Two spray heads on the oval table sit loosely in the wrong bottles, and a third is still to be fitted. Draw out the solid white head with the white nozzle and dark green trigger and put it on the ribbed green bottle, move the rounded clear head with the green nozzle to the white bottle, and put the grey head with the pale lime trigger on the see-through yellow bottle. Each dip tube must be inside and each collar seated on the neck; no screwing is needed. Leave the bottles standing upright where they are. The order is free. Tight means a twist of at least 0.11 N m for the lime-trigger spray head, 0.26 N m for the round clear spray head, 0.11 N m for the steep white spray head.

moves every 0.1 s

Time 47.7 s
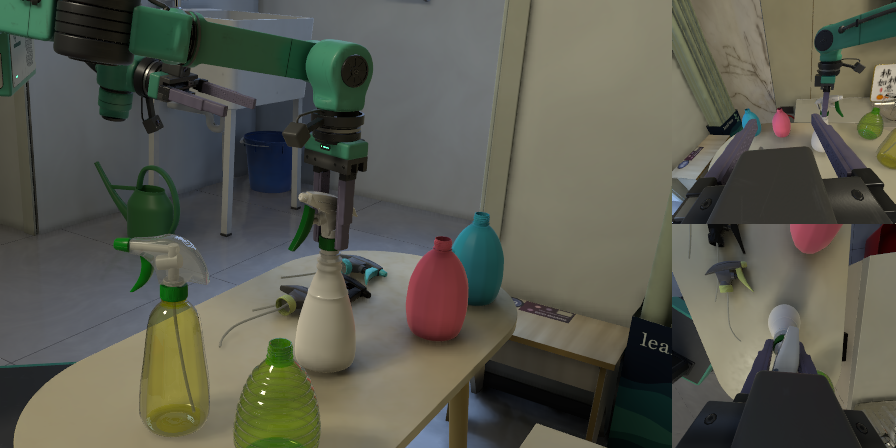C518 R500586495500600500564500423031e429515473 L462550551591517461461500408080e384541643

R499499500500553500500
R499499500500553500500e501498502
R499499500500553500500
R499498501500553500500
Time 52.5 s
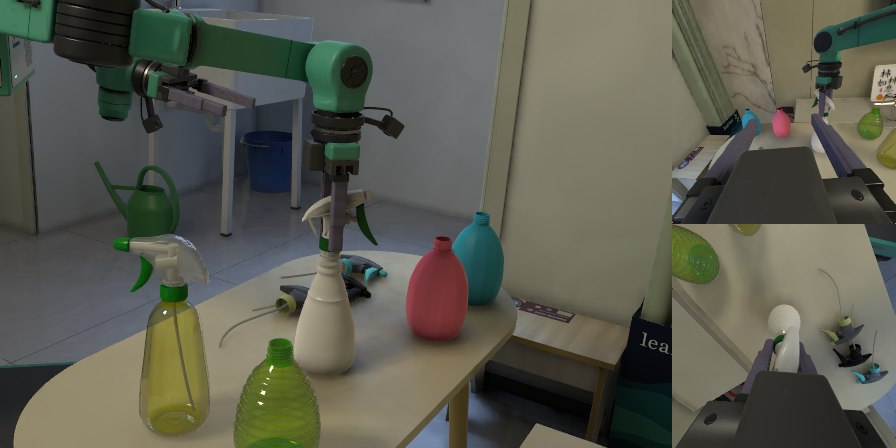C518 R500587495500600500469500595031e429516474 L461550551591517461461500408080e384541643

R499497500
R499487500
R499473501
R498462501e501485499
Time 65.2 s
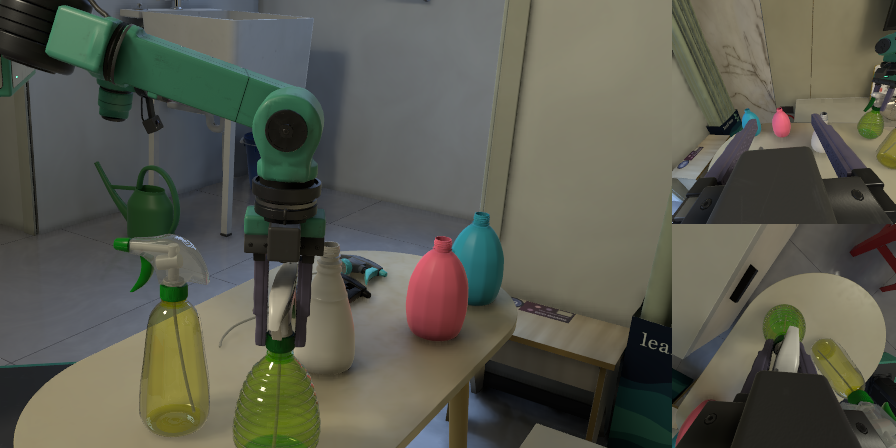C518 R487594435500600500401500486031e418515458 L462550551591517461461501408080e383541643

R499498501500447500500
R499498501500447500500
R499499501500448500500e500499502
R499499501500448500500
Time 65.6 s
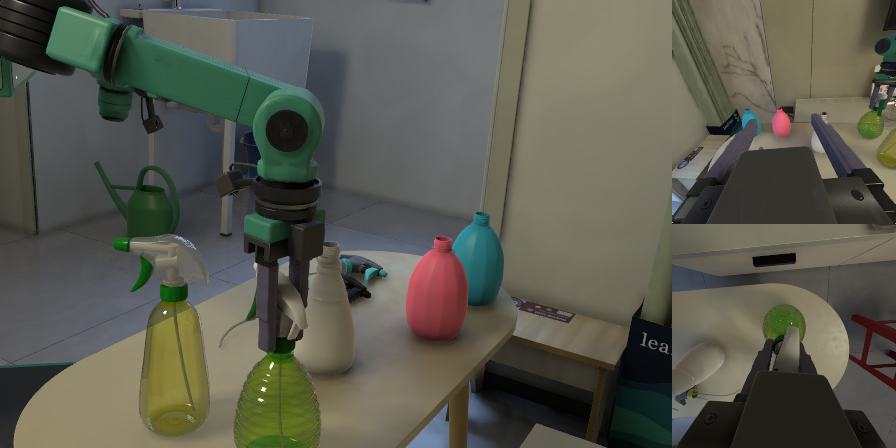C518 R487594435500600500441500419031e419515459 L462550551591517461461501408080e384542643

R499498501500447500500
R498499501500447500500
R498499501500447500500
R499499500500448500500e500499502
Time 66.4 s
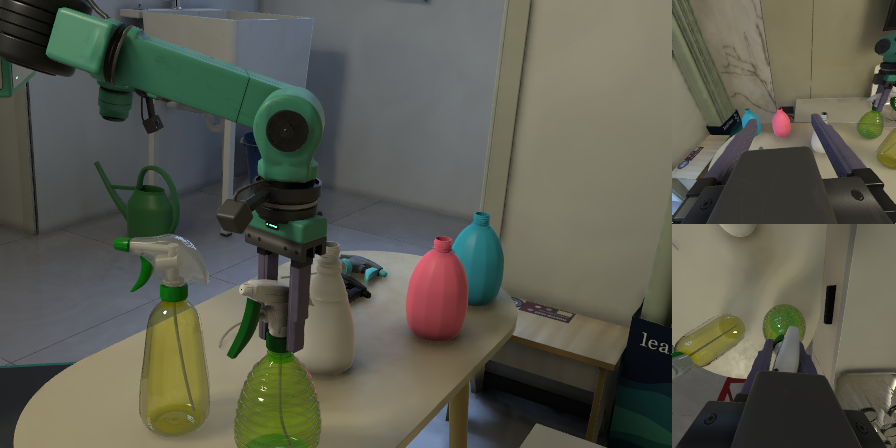C518 R487594435500600500583501444031e418516458 L462550551591517461461501408080e384541643

R499498500500448499500
R498499501500448499500
R498498501500447500500
R499498500500447500500
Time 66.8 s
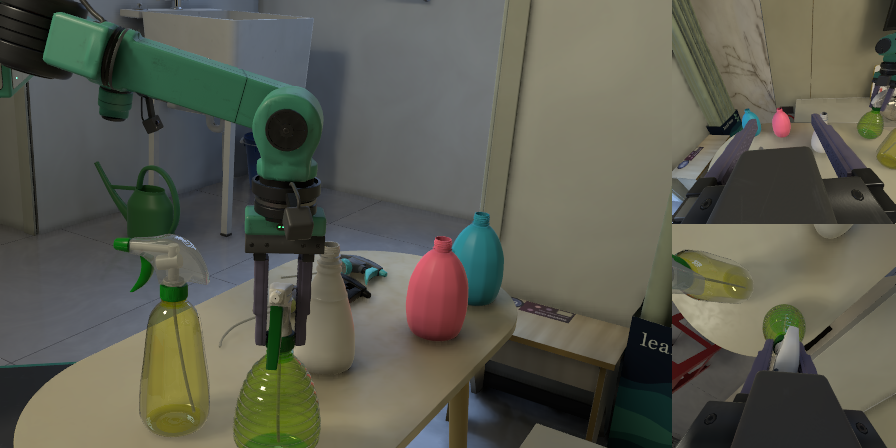C518 R487594435500600500599500511031e418516458 L462550551591517461461501408080e384541643

R499499500500448500500e503499503
R499499501500448499500
R499498501500447499500
R498499500500451500500
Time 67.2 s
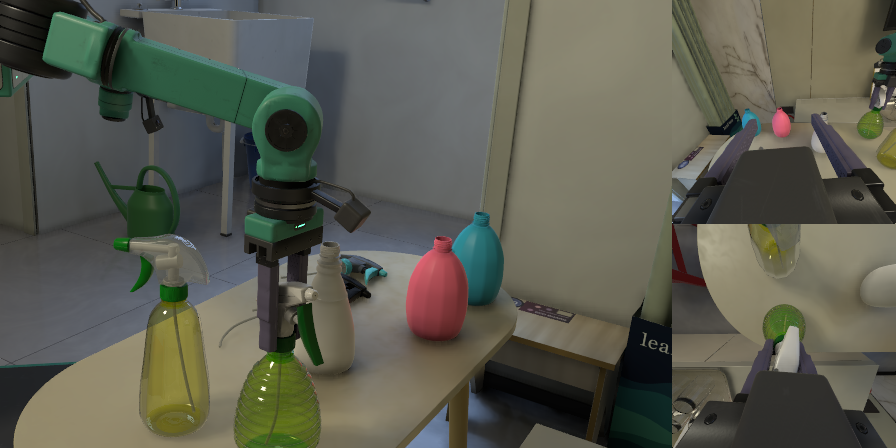C518 R487594435500600500554500584031e418516458 L462550551591517461461501408080e384541643

R498504500500470500500
R499508501500493500500
R499506501500521500500
R499505501500543500500
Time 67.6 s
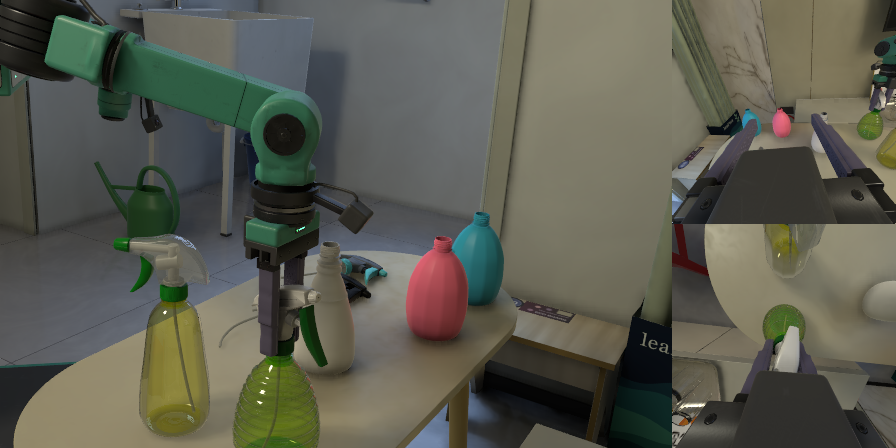C518 R487595435500600500551500586031e418518459 L461550551591517461461500408080e384541643

R500505500500552500500e502499502
R499505500500554500500e504497502
R499505500500554500500e503499502
R499505500501554500500e500504501
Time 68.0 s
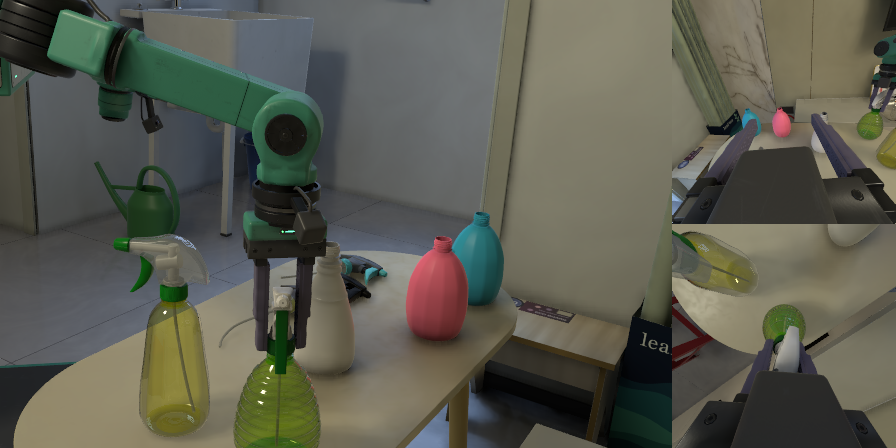C518 R487595436500600500599500515031e419516459 L462550551591517461461500408080e384541643

R499505500501554500500e502503502
R499505500500554500500
R499505500500555500500
R499505500500555499500
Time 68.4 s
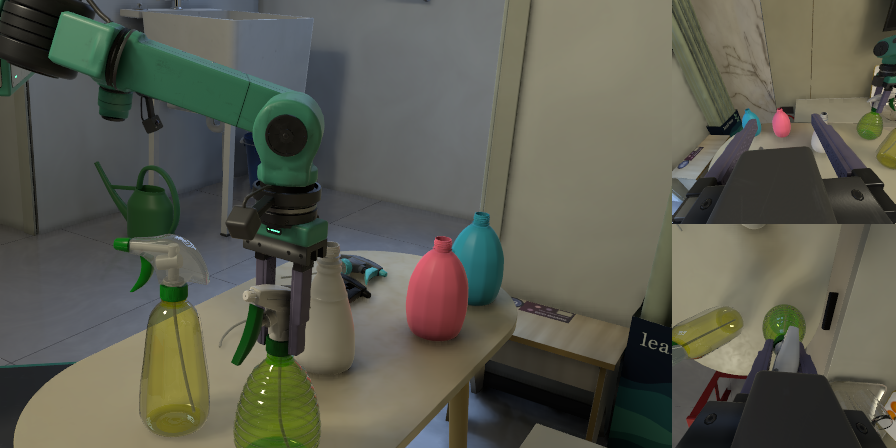C518 R487595436500600500585500447031e419517459 L462550551591517461461500408080e384541643

R499505500500554499500
R500505500500554500500
R500505499500554500500e504501504
R499505500500554499500e503498500
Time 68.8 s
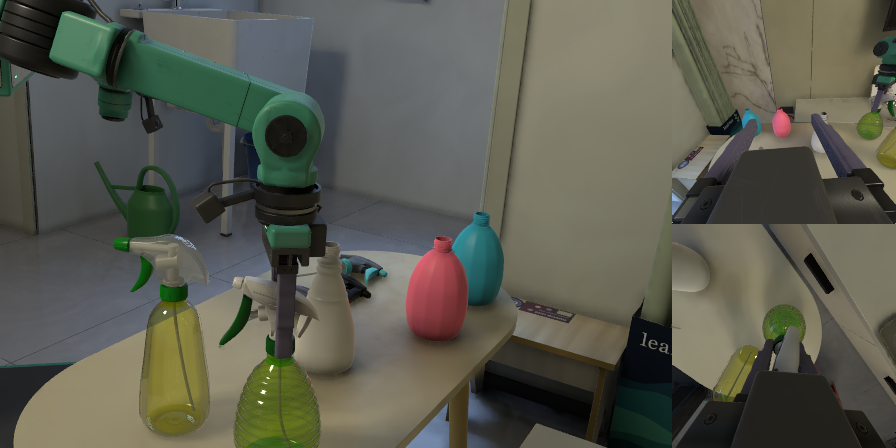C518 R487595436500600500511500401031e419517460 L462550551591517461461500408080e384541643

R499505500500555500500
R500505499500555500500
R499505499499554500500
R499505499499554500500
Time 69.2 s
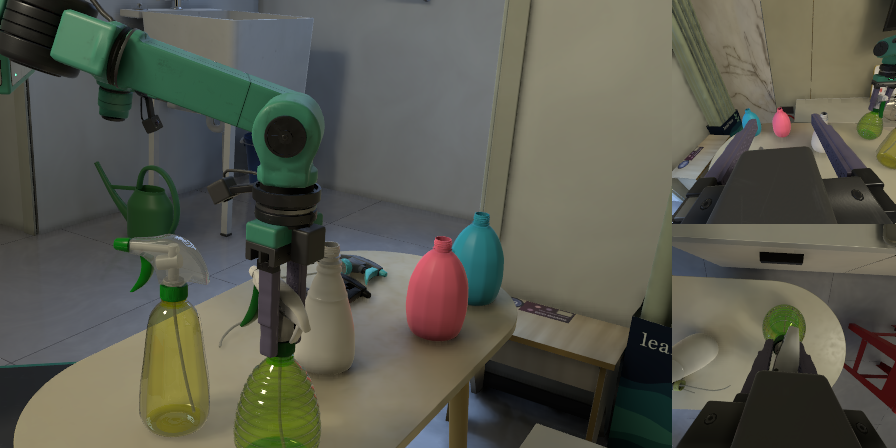C518 R487595436500600500435500424031e420516460 L461550551591517461461500408080e384541643

R499505499500554500500
R499505499499554500500e502498501
R499505499499555500500
R499505499500555500500
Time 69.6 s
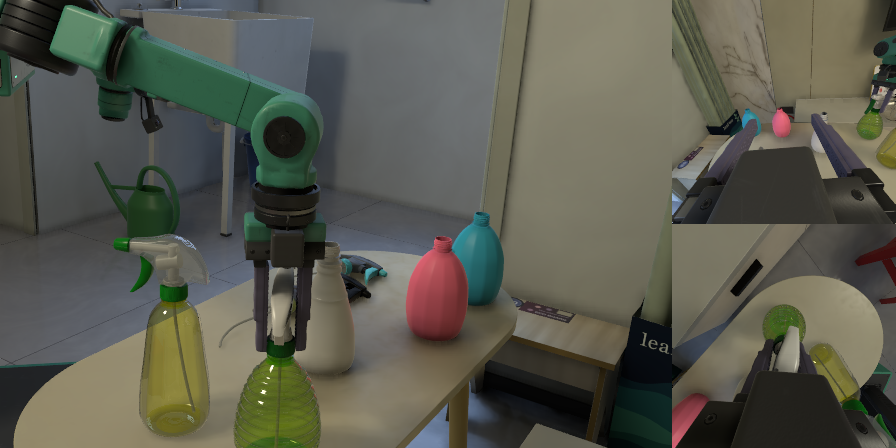C518 R487596436500600500401500485031e420516460 L461550551591517461461500408080e384541643

R499505499500554500500
R499505499500554500500
R499505500500555500500
R498505500500555501500e503499503
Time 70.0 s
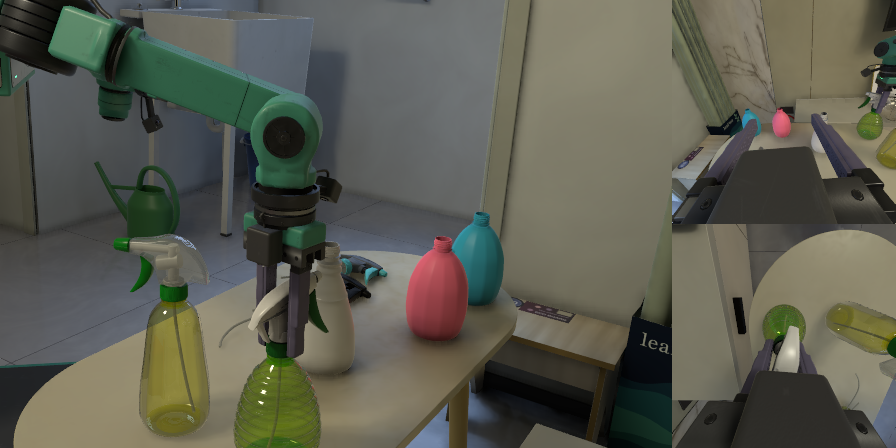C518 R487596436500600500427500569031e419516459 L461550551591517461461500408080e384541643

R498505500500554501500e503498504
R498505500500550501500
R498505500500532500500
R498505500500512500500
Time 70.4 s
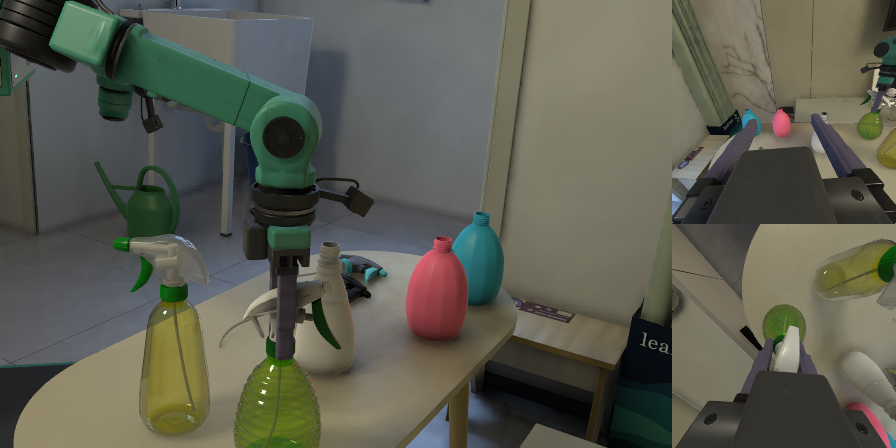C518 R487596436501600500476500597031e420515460 L462550551591517461461500408080e384541643

hold
hold
R498500500
R498495500500497501500
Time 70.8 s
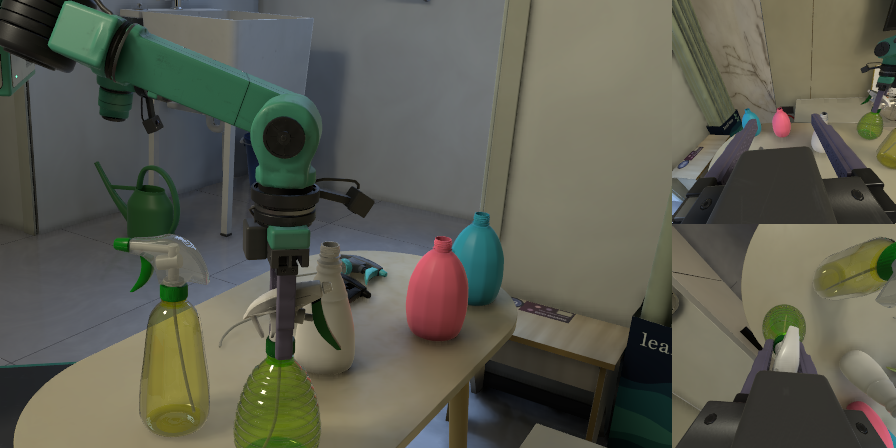C518 R487596435500600500477500597031e419514459 L462550551591517461461500408080e384541643

R499494500500478501500
R499495500500458500500
R498498501500449499500
R498499501500448500500
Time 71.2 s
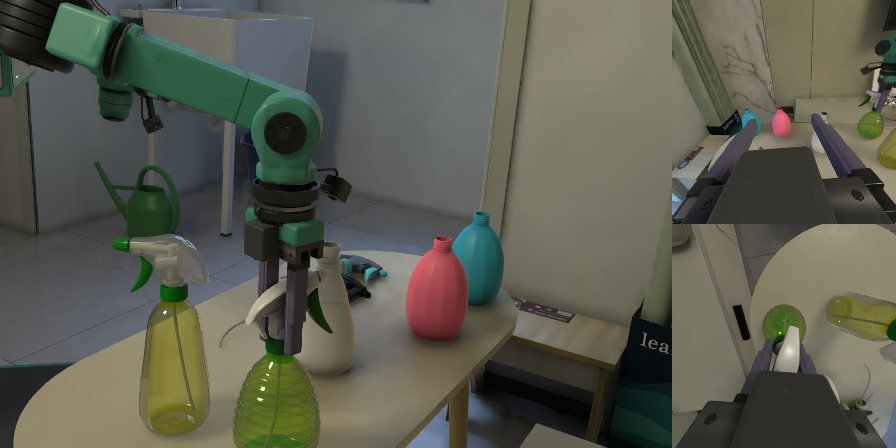C518 R487595435500600500424500565031e418515458 L462550551591517461461500408080e384541643

R499498500500447500500e504499503
R499499501500447500500
R500498501500447500500
R499499500500447500500
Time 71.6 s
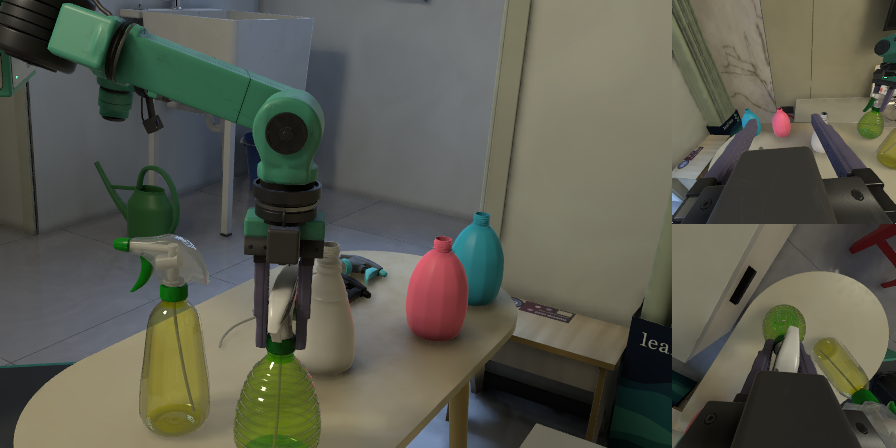C518 R487595435500600500401500490031e419515459 L462550551591517461461500408080e384541643

R499499500500447500500
R498499501500447500500
R499498502500447500500
R499498501500447500500e503499503
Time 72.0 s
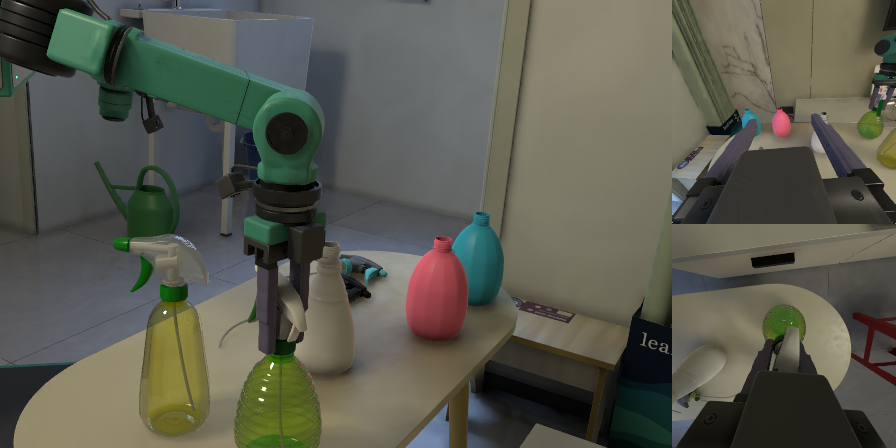C518 R487595435500600500439500421031e419516459 L462550551591517461461501408080e384541643

R499499501500447500500
R499498501500447500500
R498498501500447500500
R498499500500447499500
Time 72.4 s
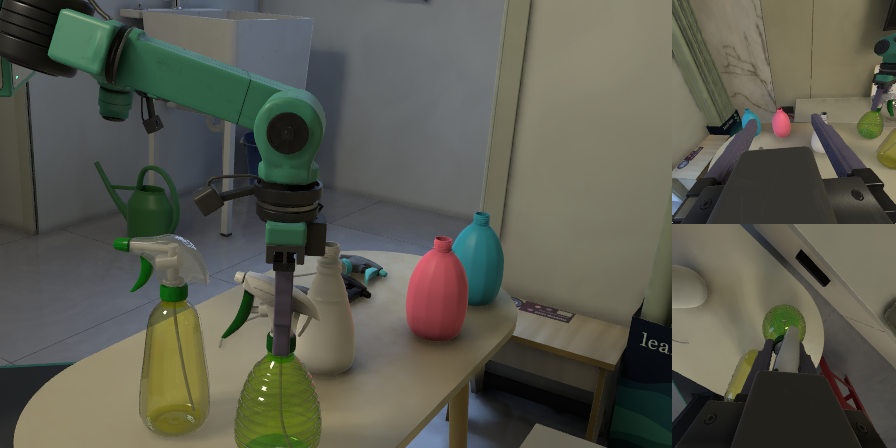C518 R487595435500600500515500401031e419516459 L462550551591517461461501408080e384541643

R499499500500447499500
R499498501500447500500e503499503
R499498502499447500500
R499498501499447499500
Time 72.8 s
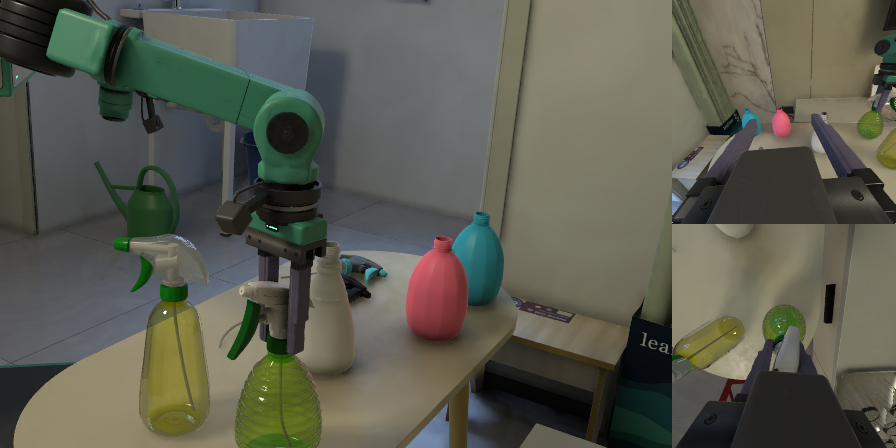C518 R487595435500600500576500435031e418516459 L462550551591517461461500408080e384541643

R498499500500447500500
R499499501500447500500
R499499501500447500500
R499498501500447500500e502498502
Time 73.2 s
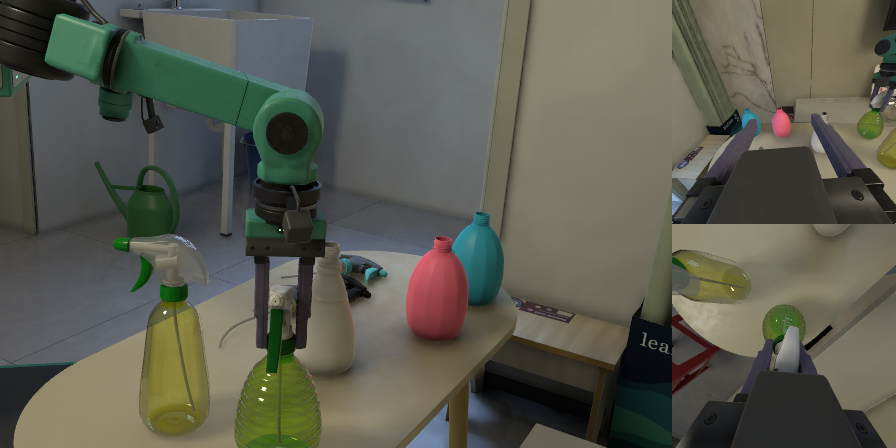C518 R487595435500600500600500510031e418517458 L462550551591517461461501408080e384541643

R498498501500447500500
R499498501500447500500
R498499500500447500500
R498500500500450500500
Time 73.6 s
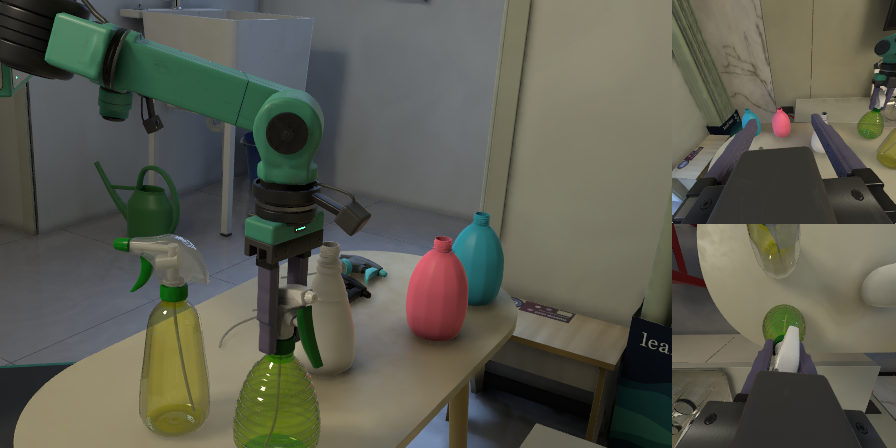C518 R487595435500600500554500584031e418517458 L462550551591517461461500408080e384541643

R499504500500469499500
R499508501500493500500
R499506501500521500500
R499506501500543500500
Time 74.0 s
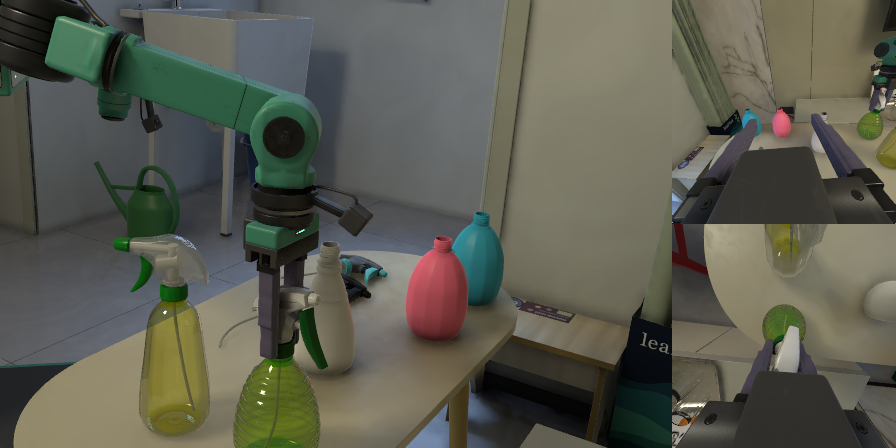C518 R487596435500600500558500582031e419518459 L461550551591517461461500408080e384541643

R499506501501552500500e504499502
R499506501501554500500
R500506501501554500500
R500506501501554500500
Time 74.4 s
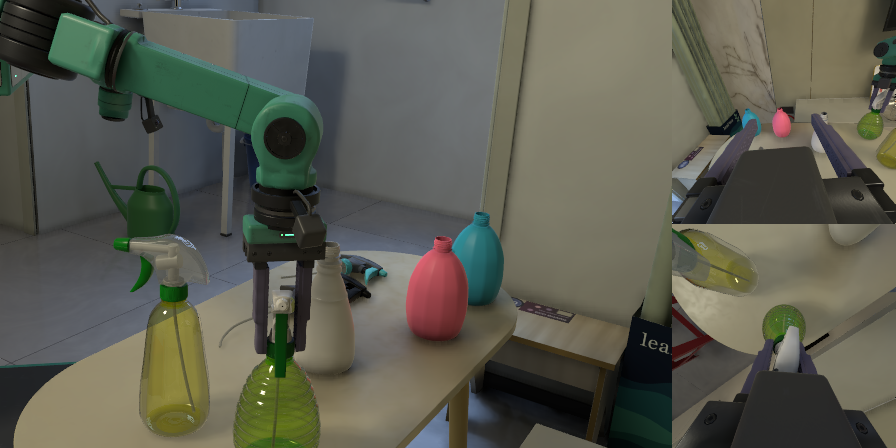C518 R487596435500600500599500515031e419517460 L461550551591517461461500408080e384541643

R500506501500554500500
R499506501500554500500
R499506501501555499500e502499500
R500506501501555499500e503498501
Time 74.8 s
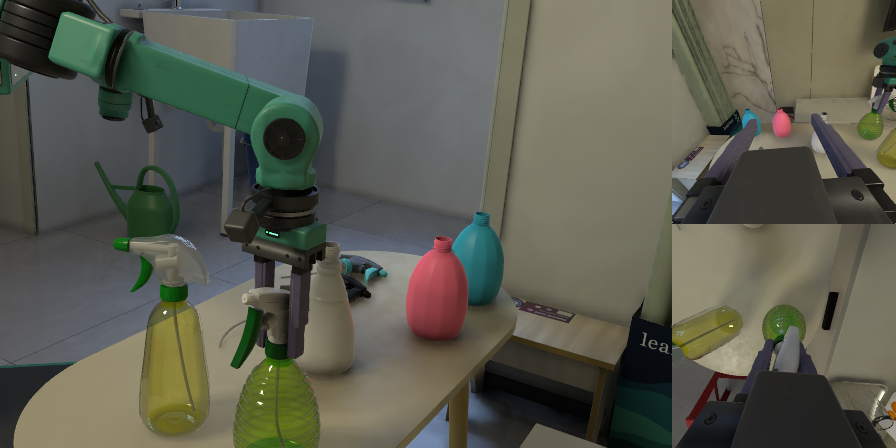C518 R487596435500600500579500439031e419517460 L461550551591517461461500408080e384541643

R500506501500554500500
R500506501500554500500
R500506500501554499500
R500506500500554499500
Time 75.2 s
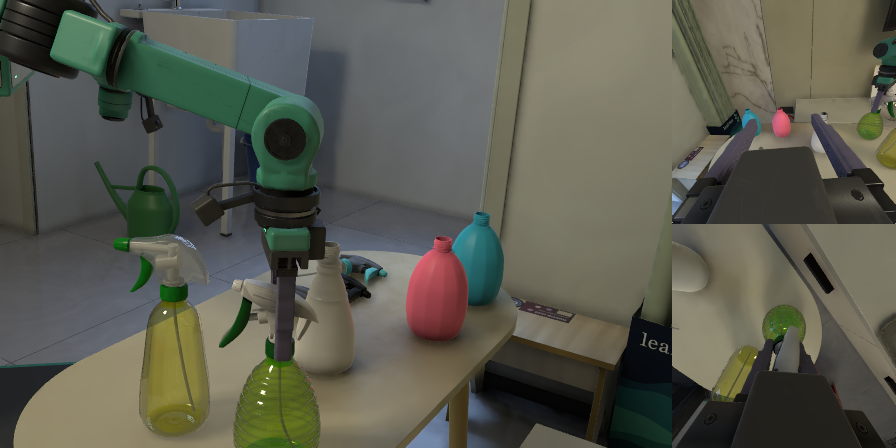C518 R487596435500600500510500401031e420517460 L461550551591517461461500408080e384541643

R500506500500555500500
R500506500500555500500
R499506500500554499500e502498500
R499506500500554499500e502497500
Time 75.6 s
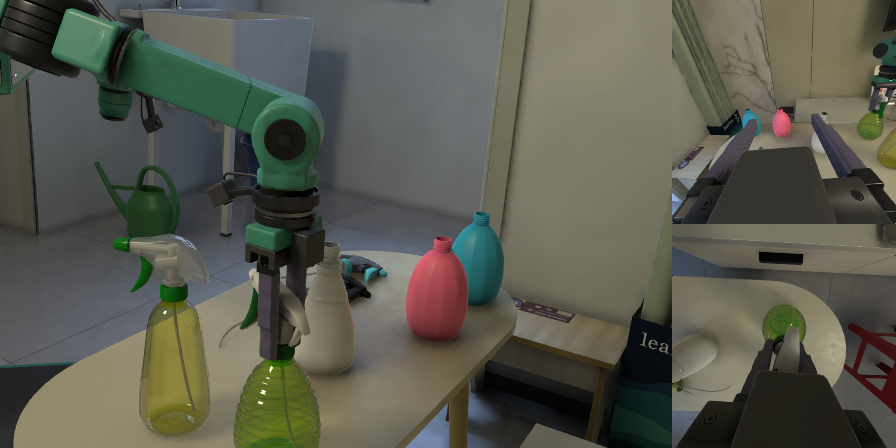C518 R487596435500600500435500424031e420516460 L462550551591517461461500408080e384541643

R499506500500554500500
R500506500500554500500
R499506500500555500500
R499506500500555500500
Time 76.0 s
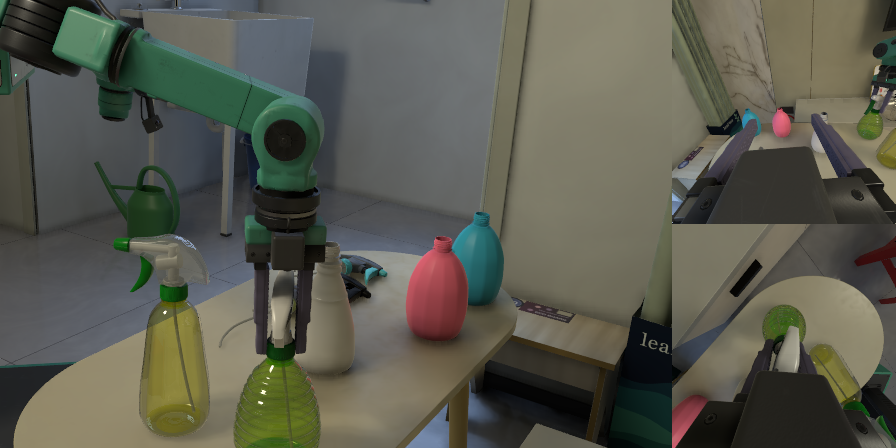C518 R487596435500600500400500495031e420516461 L461550551591517461461500408080e384541643

R499506500500554500500
R499506500500554500500e501499501
R498506499500555500500e502497501
R498506499500555500500
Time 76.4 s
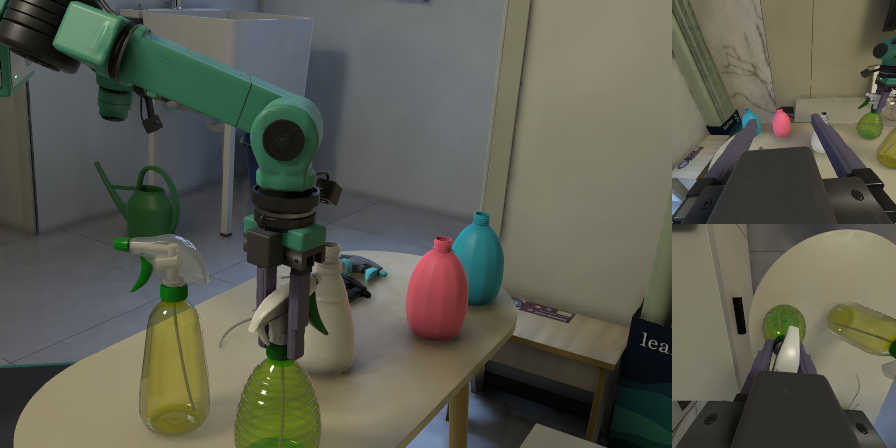C518 R487596435500600500421500561031e420515461 L461550551591517461461500408080e384541643

R498506500500555500500
R498506500500551501500
R499506500500532501500
R499506500500512500500
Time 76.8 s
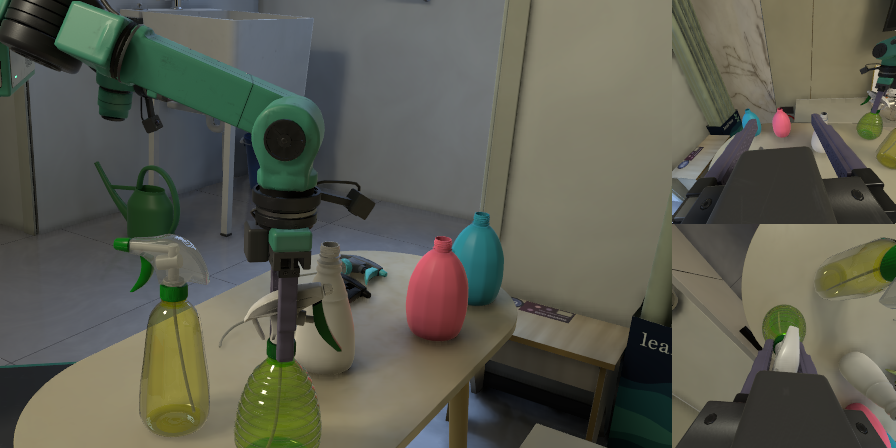C518 R487596436500600500476500597031e421515461 L462550551591517461461500408080e384541643

hold
hold
R498500499
R498495499500497501500
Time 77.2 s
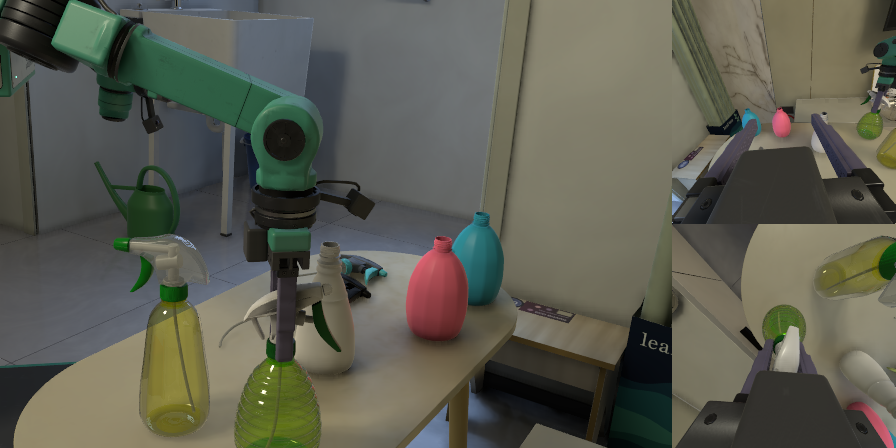C518 R487596435500600500476500597031e420514460 L462551551591517461461500408080e384541643

R498495500500479500500
R499495501500459499500
R498497501500450500500
R498499501500451500500e505501503
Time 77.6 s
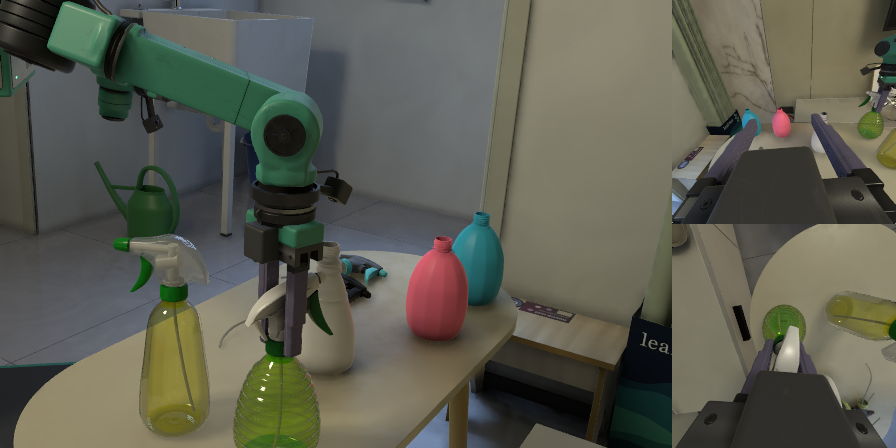C518 R487595435500600500425500566031e419514459 L462550551591517461461501408080e384541643

R499505501500469500500
R499509500
R499509501
R499512501500504500500
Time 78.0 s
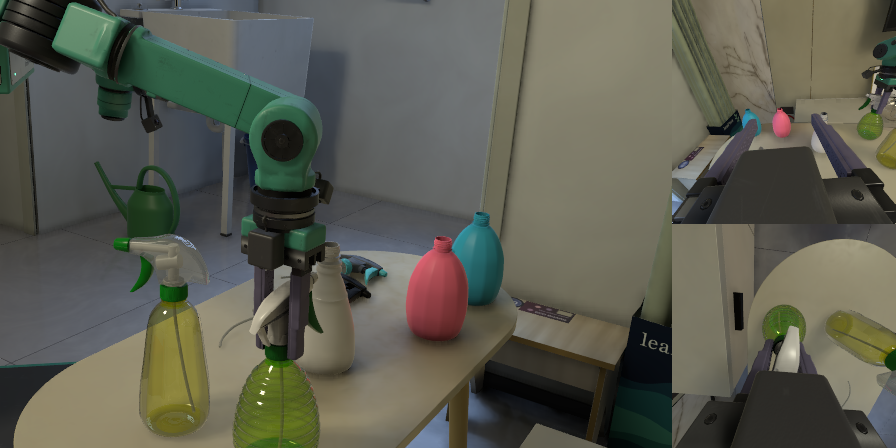C518 R487596435500600500415500552031e420515461 L461550552591517461461500408080e384541643

R500513500500523500500
R500513500500543501500
R499513500501553500500
R499513500500552500500
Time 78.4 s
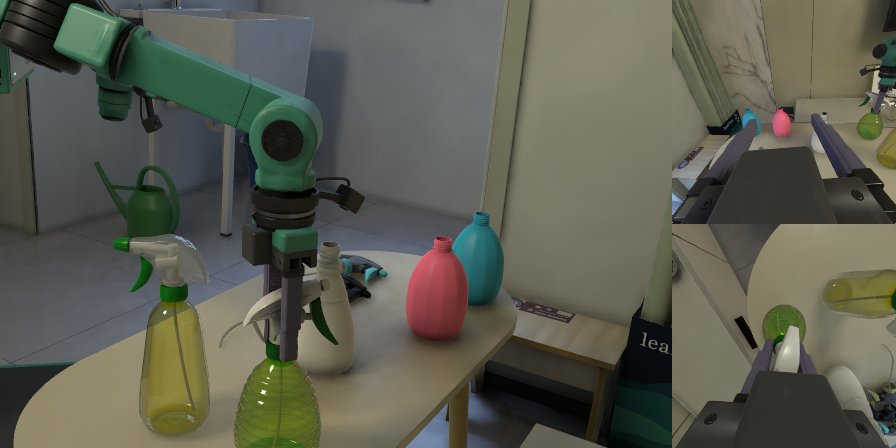C518 R487596435501600500461500592031e421516461 L461550552591517461461500408080e384541643

R499513499500533501500
hold
hold
hold
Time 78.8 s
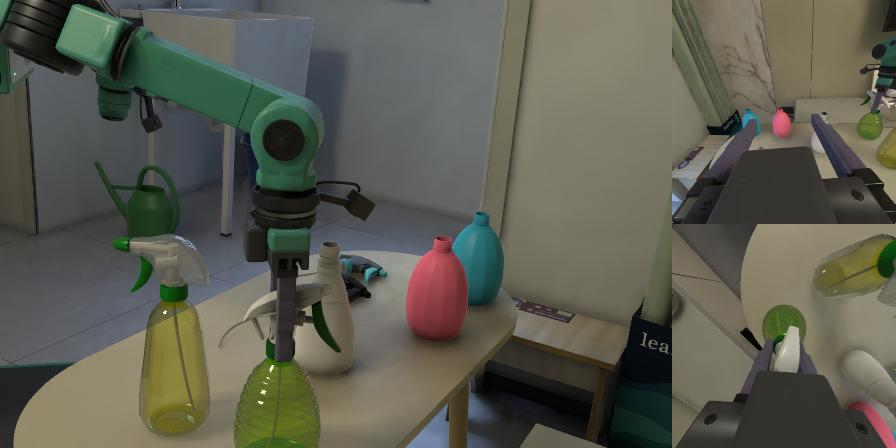C518 R487596436500600500478500598031e421516462 L461550552591517461461500408080e384541643

R498506499e498496497
R498500499500501500530
R499499499
hold
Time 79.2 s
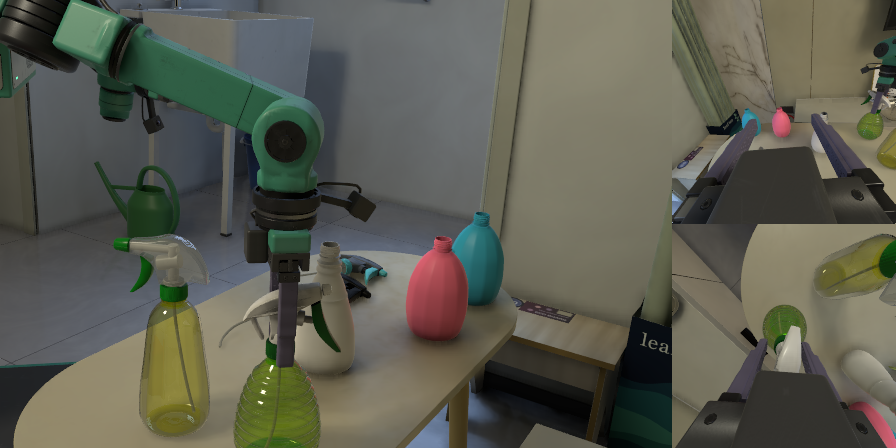C518 R487597435500600500479500598048e420514460 L462551551591517461461500408080e384541643

R498498501
R498495501
R498486501
R499475501
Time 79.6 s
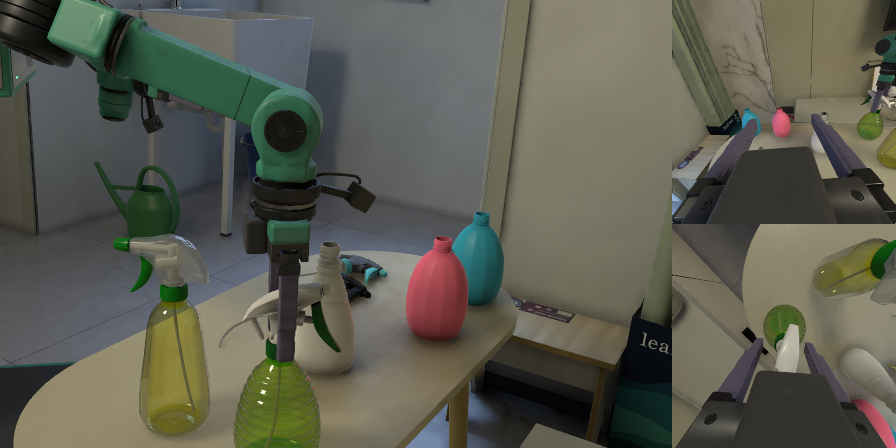C518 R487593435500600500479500598061e419513459 L462550551591517461461501408080e384541643

R499461501
R499451501
R497449501500496500500
R494455503500491501503
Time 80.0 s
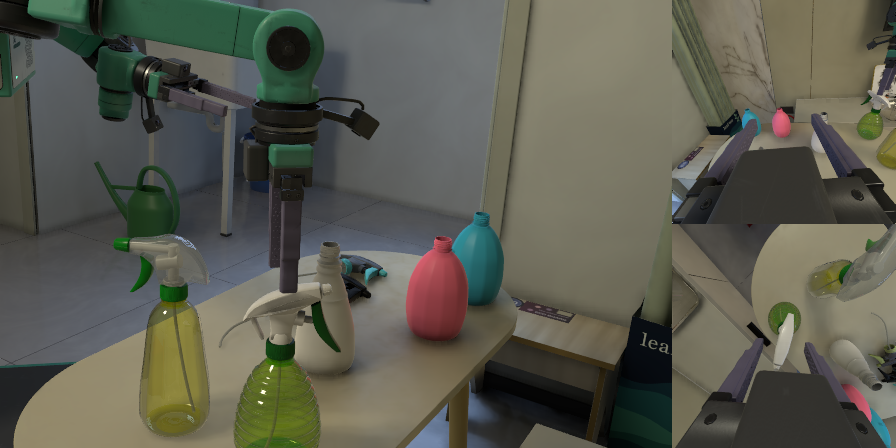C518 R487572435501600500475500597061e415506455 L462550551591517461461501408080e384541643

R491471505500482501500
R488488506500473501506e488497491
R486495507500468500500e485498489
R485496508501466500500
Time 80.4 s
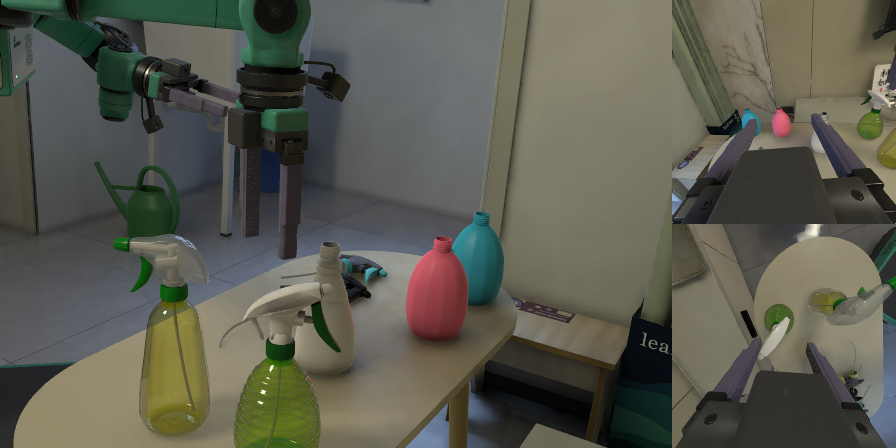C518 R482567438501600500438501578067e408504450 L462551551591517461461501408080e384541643

R484496508501466501500
R485496508500466501505
R485496508500466500500
R485495507500467500503
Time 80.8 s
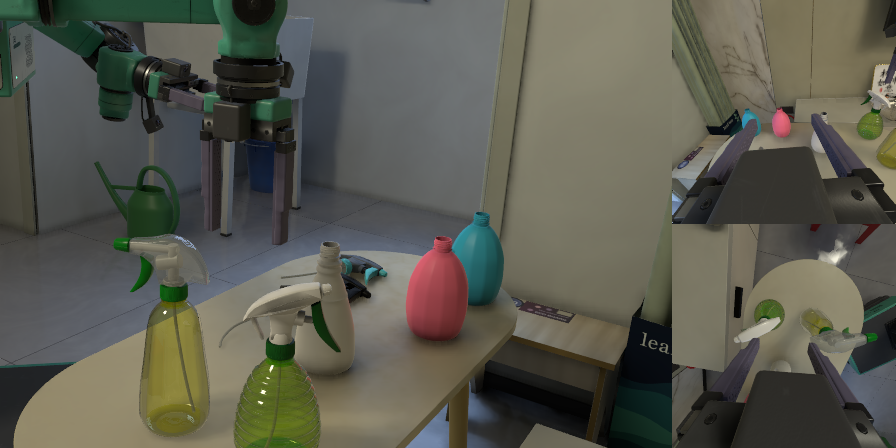C518 R476566441500600500409500542072e401507446 L462550551591517461461500408080e384541643

R486495507500467500500
R486496508500466500503
R485496508500466501500
R485496507500467501500
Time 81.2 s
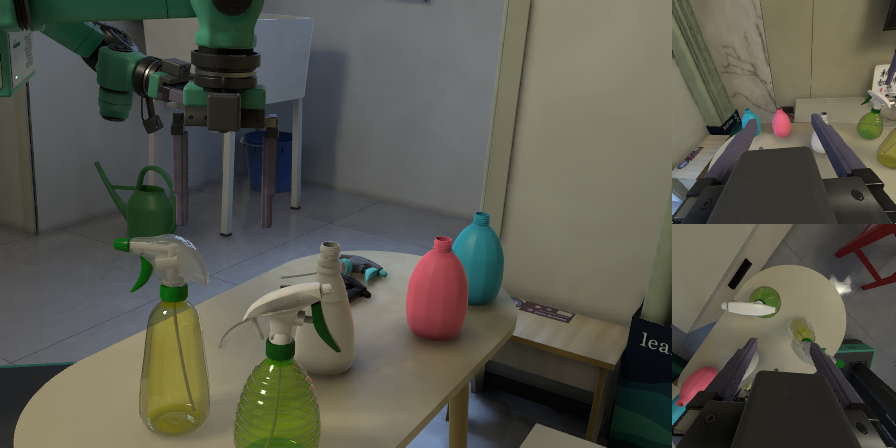C518 R470564444500600500401500486078e395510443 L462550551591517461461501408080e384541643

R486496507500467501500
R485495508500466500500
R485495508501466500500
R486496507501467501500
